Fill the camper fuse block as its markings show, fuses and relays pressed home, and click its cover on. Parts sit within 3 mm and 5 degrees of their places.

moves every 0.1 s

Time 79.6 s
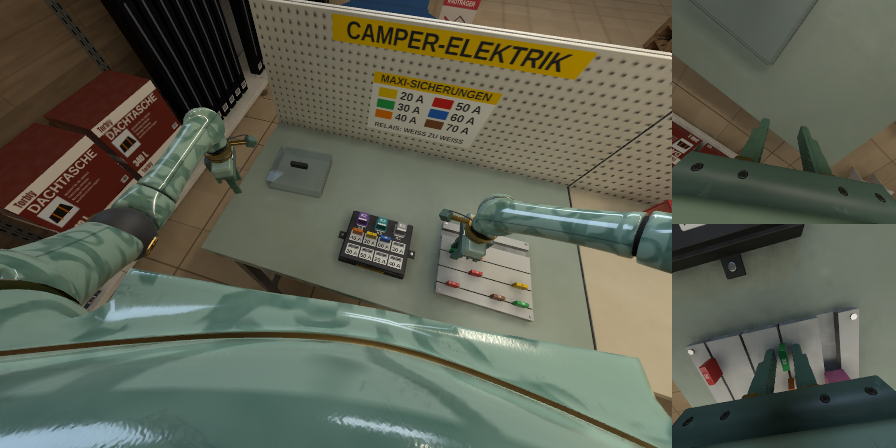C562 R590667312500600500530500595023e620564268 L427651361500600500521500402040e415591290

R500499500501500500477
hold
hold
hold
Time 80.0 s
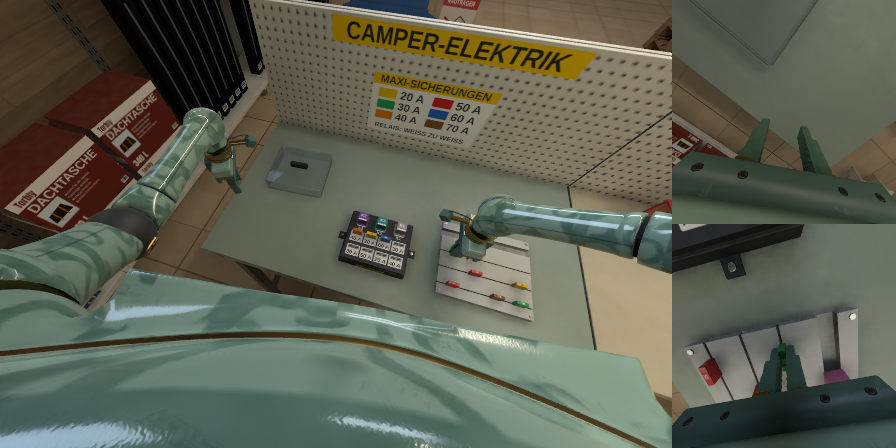C562 R590667312500600501530499595008e620563267 L427651361500600500521500402040e415591290

R500497499
R500492499
R499485500
R498478500
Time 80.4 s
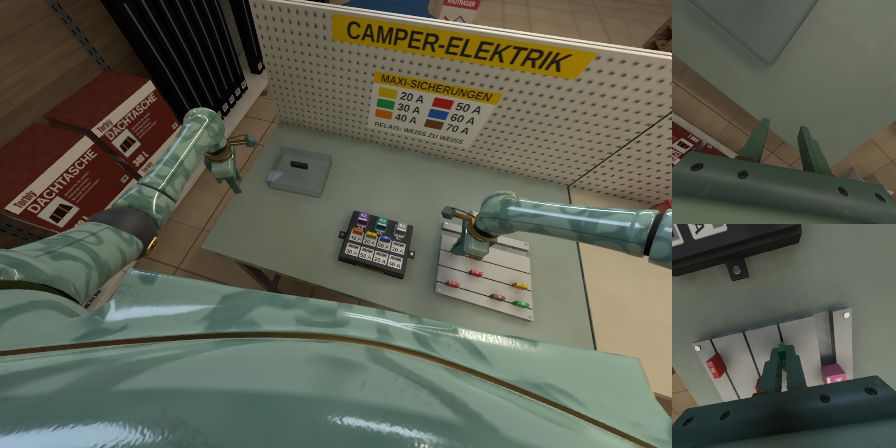C562 R590662312500600501530499595008e622561267 L427651361500600500521500402040e415591290

R492474500e505483503
R483471502e502483506
R471476504e495490511
R460486504499500501500e485499519
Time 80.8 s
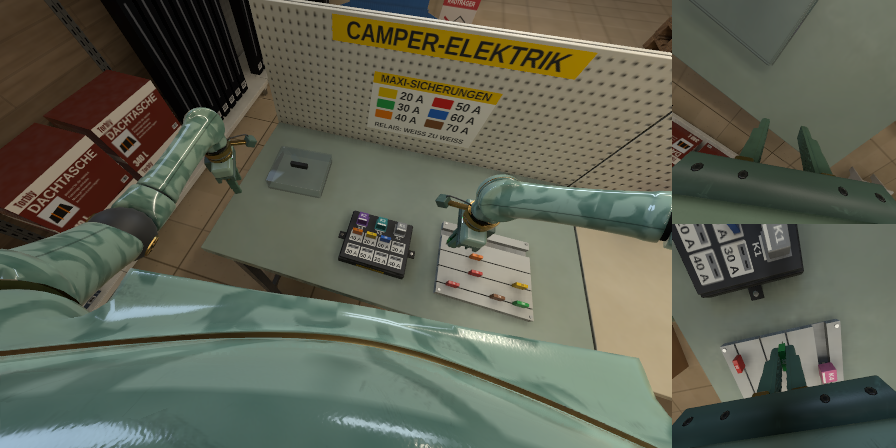C562 R580652313500600501530499595008e622555269 L427651361500600500521500402040e415591290

R453494505e478502524
R452498506
R454500506
R458502505
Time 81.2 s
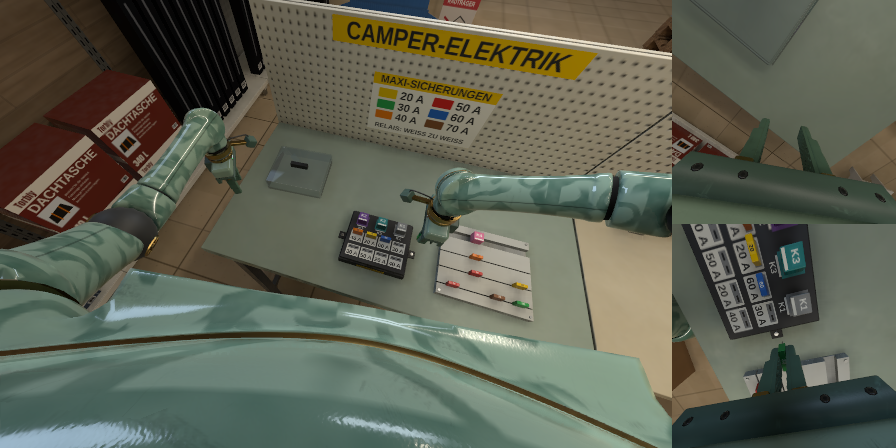C562 R560651316500600500530500595008e612557279 L428651361500600500521500402040e415591290

R465506503
R474511502
R484513502
R492512501
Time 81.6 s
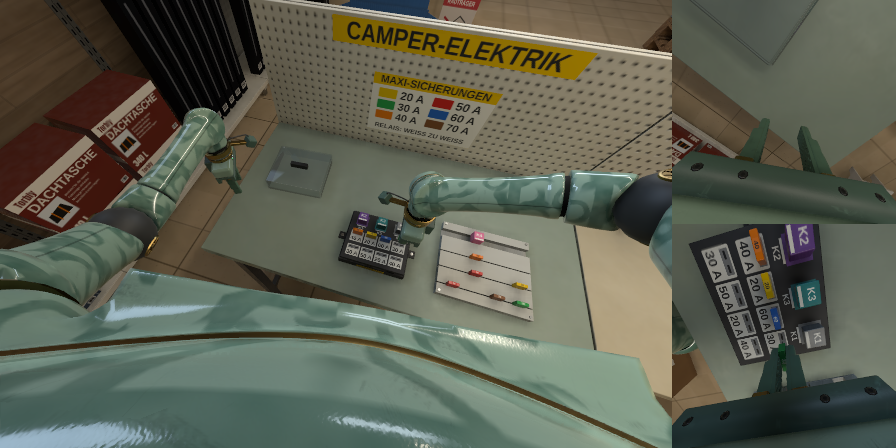C562 R550656317500600500530500595008e603562284 L428651361500600500521500402040e415591290

R497510500500500500500
R500507500
R500504500
hold
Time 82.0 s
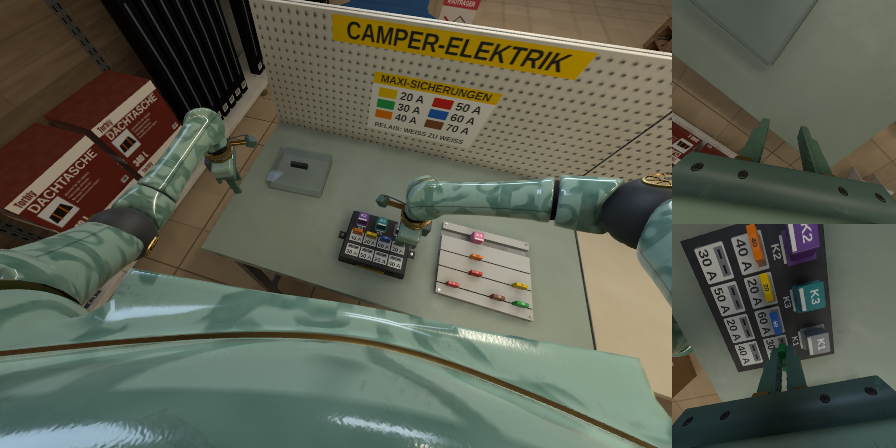C562 R550659317500600500530500595008e601564284 L428651361500600500521500402040e415591290

R500500499
hold
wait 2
R501501500
R501503499
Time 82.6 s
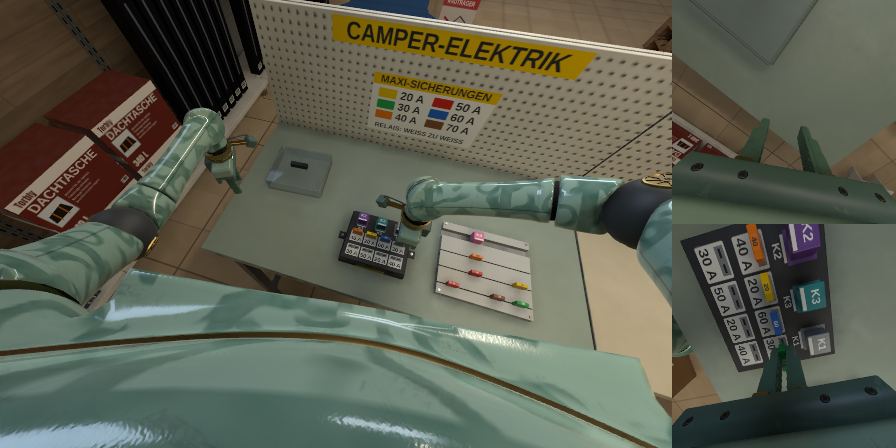C562 R550659317500600500530500595008e601564284 L428651361500600500521500402040e415591290

R500505499
R500506499
R500507500
R500509499
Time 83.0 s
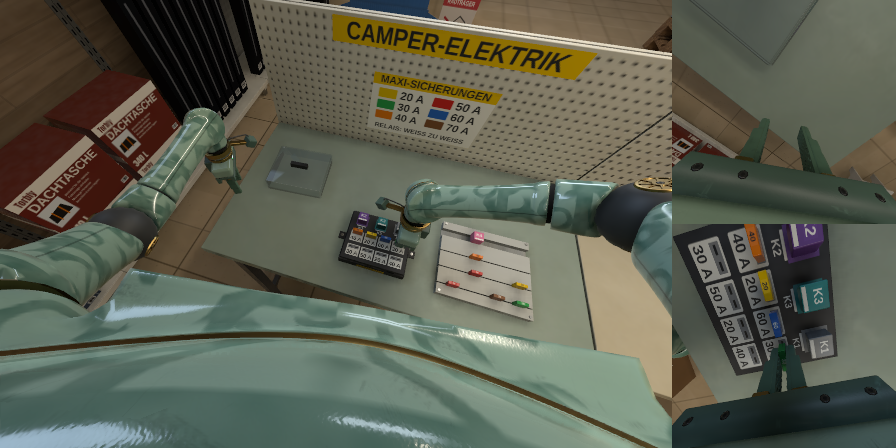C562 R550661317500600500530500595008e600566284 L428651361500600500521500402040e415591290

R501512499
R501513499
R501514499
R501514499
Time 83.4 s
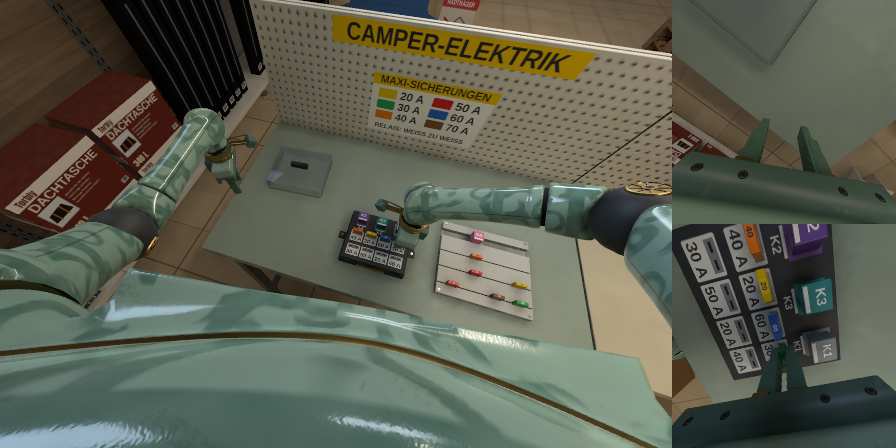C562 R550664318500600500530500595008e599568285 L428651362500600500521500402040e415591291

hold
hold
R501508499
R501502499
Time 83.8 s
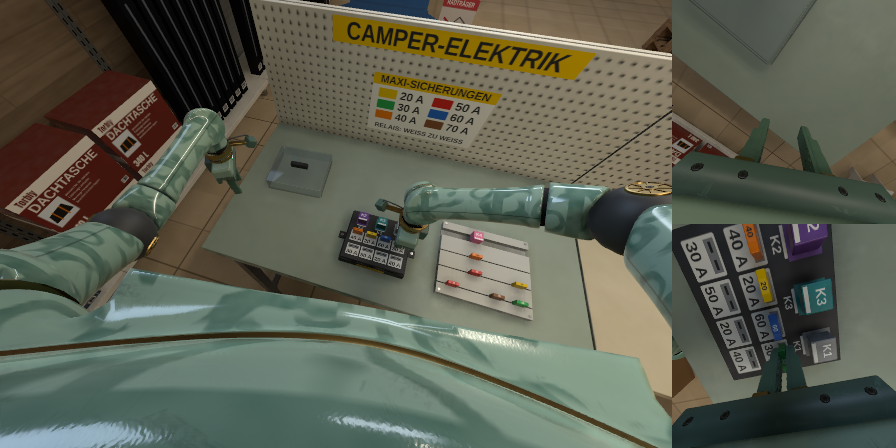C562 R550664318500600500530500595008e599567284 L428651362500600500521500402040e415591291

R501501499
hold
hold
hold
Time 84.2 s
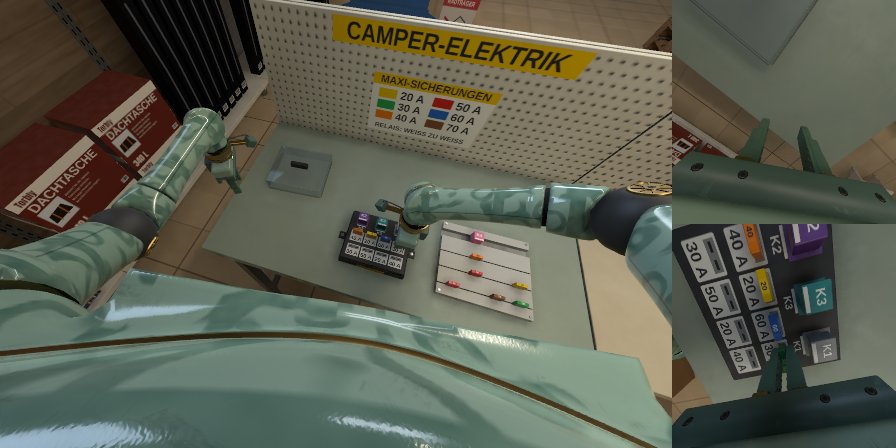C562 R550663317500600500530500595008e599567284 L428651361500600500521500402040e415591290

R501501499500500500515
hold
R501500500
R500499500
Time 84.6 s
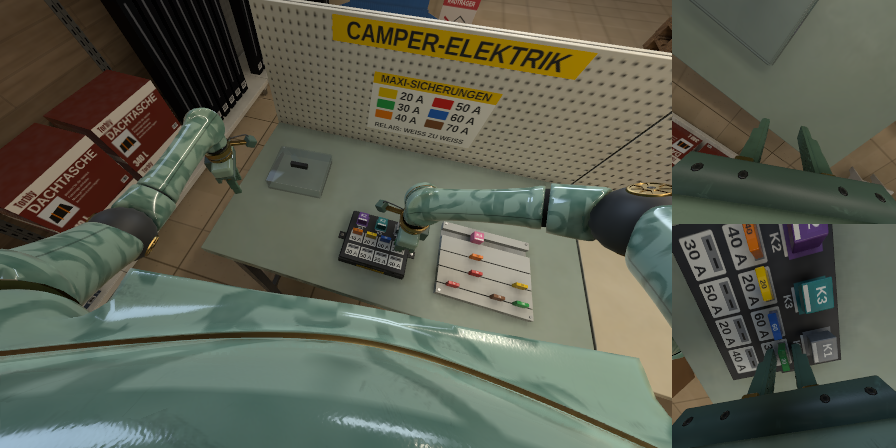C562 R550664317500600500530500595023e599567284 L427651361500600500521500402040e415591290

hold
R500499499
R500497500
R500493500
R501489499
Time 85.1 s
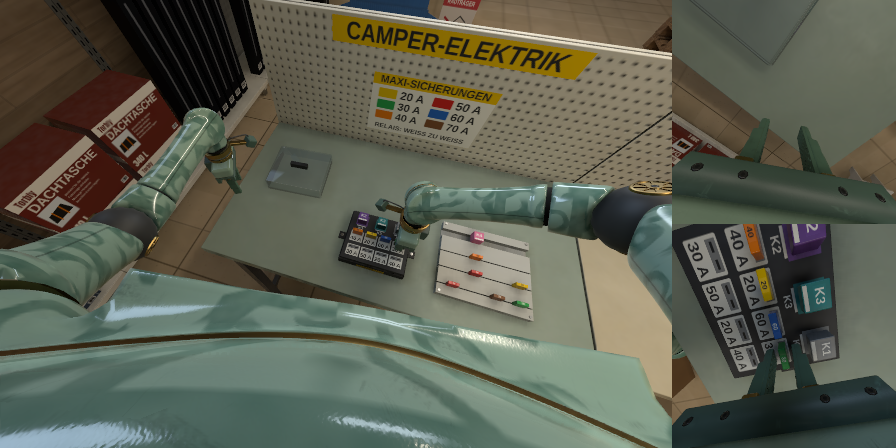C562 R550662317500600500530500595023e600567284 L427651361500600500521500402040e415591290

R505485497
R512483493
R523488486
R534494481
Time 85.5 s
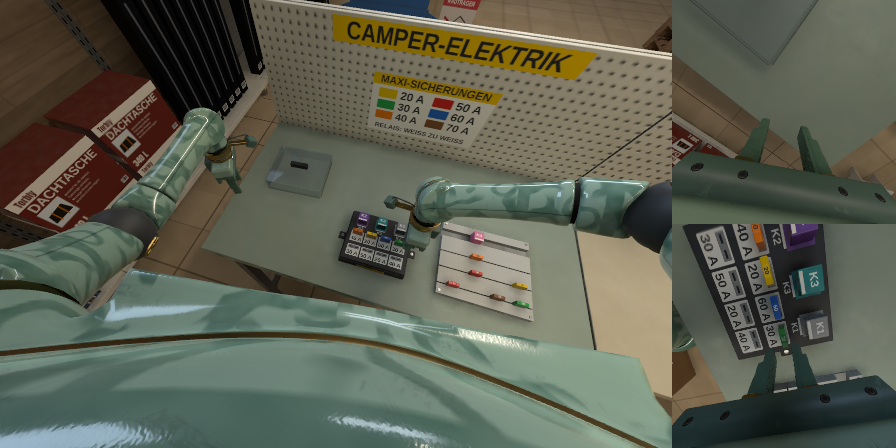C562 R556656314500600501530500595023e607562281 L428651361500600500521500402040e415591290

R541498477e532490478
R544500475
R544500475
R544500474
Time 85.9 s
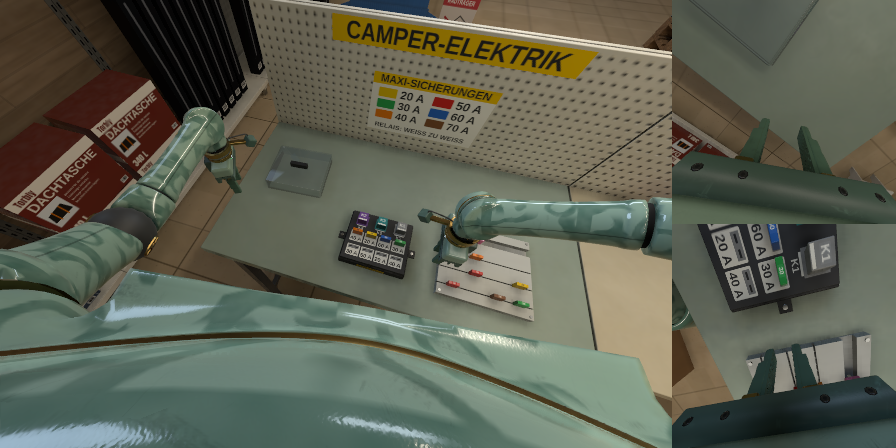C562 R574655303499600500530500595023e622557269 L428651361500600500521500402040e415591290

R544500474
R545500475
R544500475
R544500475500500499500
